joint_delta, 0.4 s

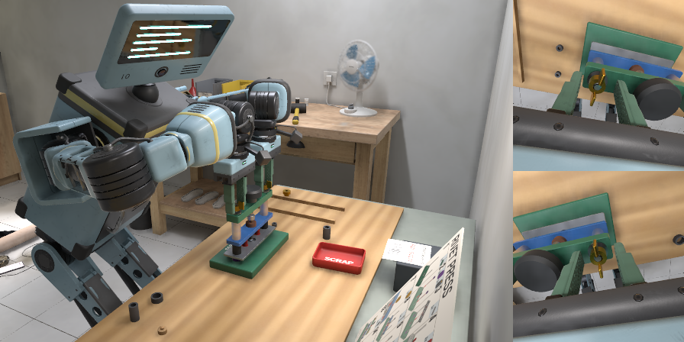R joints 132 38 -85 115 103 -97 87, 441 -145 981, 0 0 -100, -16 -99 0, 42. L joints 134 14 -87 96 -78 94 -106, 464 2 981, 1 0 -100, -16 -99 0, 44. Torso joints 354. Base. Camera 773 -1002 1390, -29 90 -33, 95 31 -1

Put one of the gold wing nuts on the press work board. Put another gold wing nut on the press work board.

R500500500500500500500459 L500500500500500500500457
